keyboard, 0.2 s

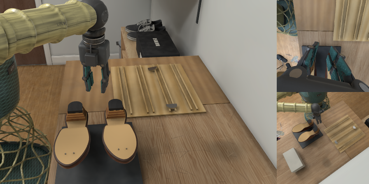R -118 486 731, 0 100 4, 99 1 -13, 36. Base. Camera 655, 2 58 82, 100 -3 0

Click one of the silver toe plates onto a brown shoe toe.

> d21 f10 w40 i1 e8
